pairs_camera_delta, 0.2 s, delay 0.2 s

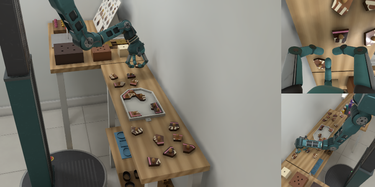R -28 -156 1741, -3 85 53, -95 -18 24, 27, tips 0 -22 136, 19 11 136, -19 11 137. Base. Camera 856, 3 -84 -54

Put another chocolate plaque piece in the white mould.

position x=+12 y=-40 z=+72 rotation rx=+0.7 ry=-1.6 rz=-0.9 grip=+1 thumb thumb_x=+0 thumb_y=+0 thumb_z=+0 index index_x=+0 index_y=+0 index_z=+0 middle middle_x=+0 middle_y=+0 middle_z=+0 | base forward=+0 left=+0 turn_left=+0.0
